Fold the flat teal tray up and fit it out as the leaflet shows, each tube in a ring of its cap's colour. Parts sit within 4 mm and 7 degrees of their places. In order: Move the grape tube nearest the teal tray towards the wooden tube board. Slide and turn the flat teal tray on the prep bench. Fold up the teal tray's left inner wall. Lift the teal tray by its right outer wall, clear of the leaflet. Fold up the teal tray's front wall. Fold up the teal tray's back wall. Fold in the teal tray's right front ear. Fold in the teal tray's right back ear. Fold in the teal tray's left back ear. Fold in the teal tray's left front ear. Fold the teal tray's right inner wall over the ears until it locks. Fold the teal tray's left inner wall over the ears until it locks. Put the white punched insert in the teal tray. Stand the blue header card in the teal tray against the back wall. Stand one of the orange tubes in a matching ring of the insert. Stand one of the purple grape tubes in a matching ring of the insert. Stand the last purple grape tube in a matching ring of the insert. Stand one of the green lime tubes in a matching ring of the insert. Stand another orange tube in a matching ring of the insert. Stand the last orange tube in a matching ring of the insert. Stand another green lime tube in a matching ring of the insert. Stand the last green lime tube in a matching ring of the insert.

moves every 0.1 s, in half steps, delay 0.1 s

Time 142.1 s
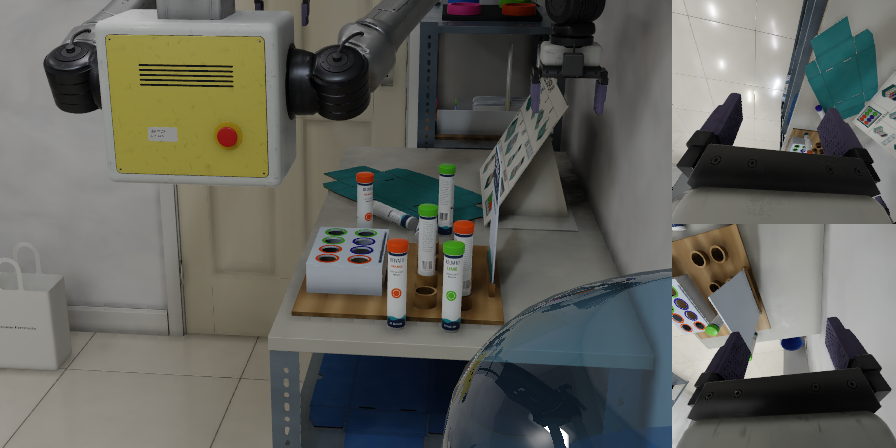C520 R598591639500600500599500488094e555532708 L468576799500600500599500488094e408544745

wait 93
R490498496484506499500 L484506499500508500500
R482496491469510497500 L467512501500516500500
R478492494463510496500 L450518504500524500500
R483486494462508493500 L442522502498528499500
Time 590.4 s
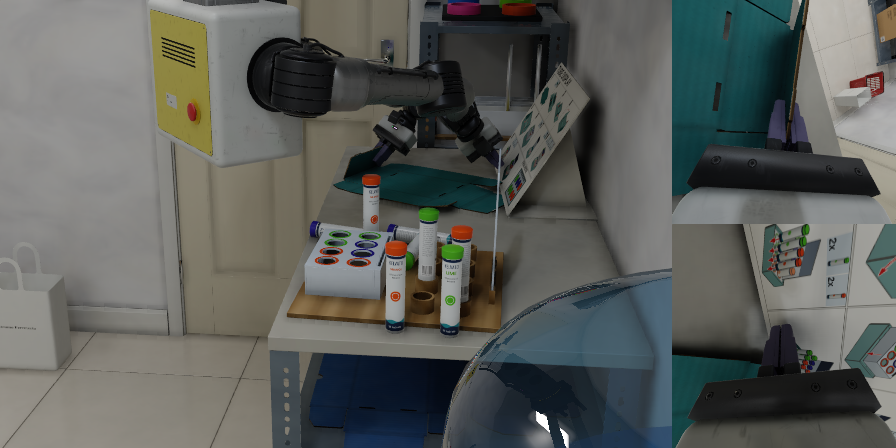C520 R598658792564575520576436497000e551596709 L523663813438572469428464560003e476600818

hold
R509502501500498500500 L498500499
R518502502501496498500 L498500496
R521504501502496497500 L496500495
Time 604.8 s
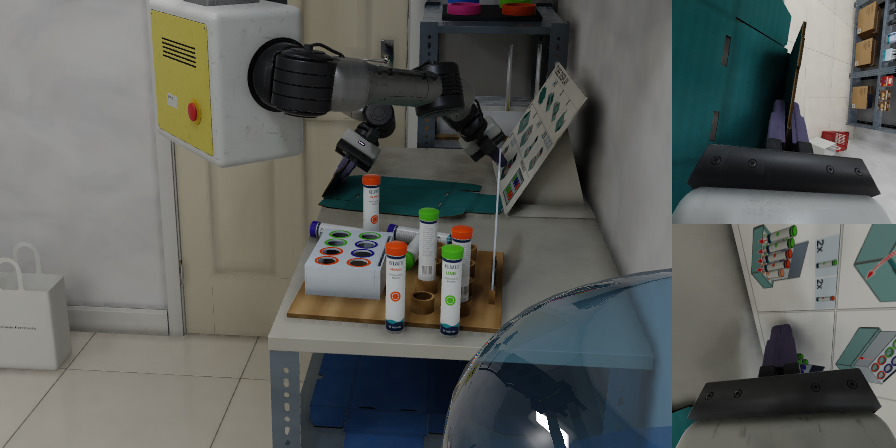C520 R600658794564573522575434499000e550596709 L500663776444566450418449525004e456601828

L484504492503494507500
L484506492
L483506494
hold
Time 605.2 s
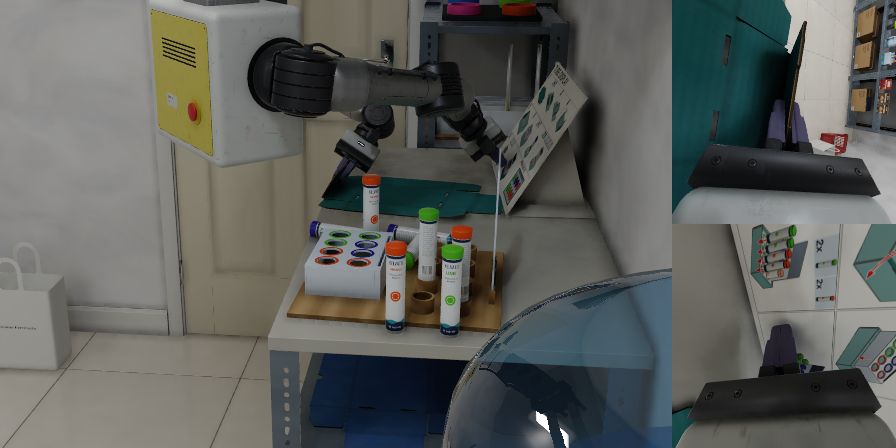C520 R600658794564573522575434499000e550596709 L499663775445566449417449524004e456601828

L483504497505496508500
hold
hold
hold
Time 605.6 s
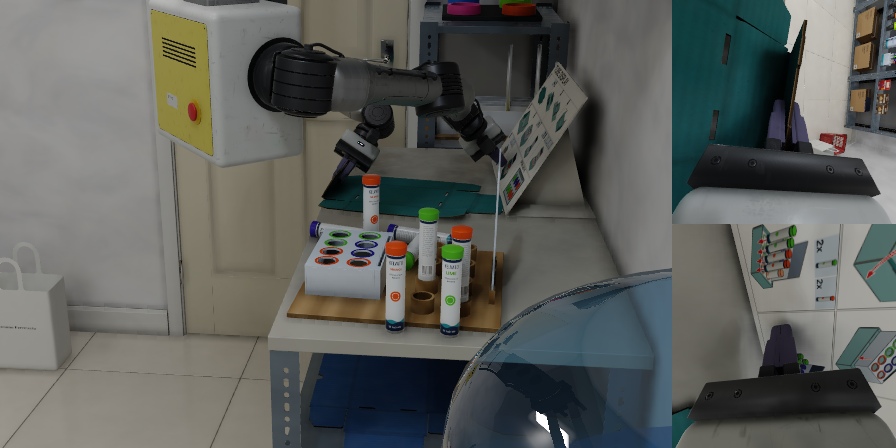C520 R600658794564573522575434499000e550596709 L499663775444566449418448523004e456601828

L485506498
hold
hold
hold
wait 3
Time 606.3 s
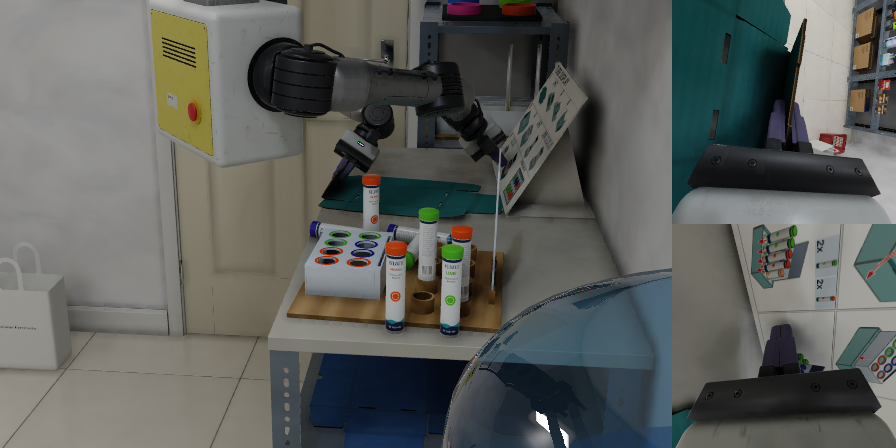C520 R600658794564573522575434499000e550596709 L499663775444566449418448524003e456601828

hold
R497508489 L493504496
R483506482 L500506493
R476504466 L503504495
R479500447e551466452
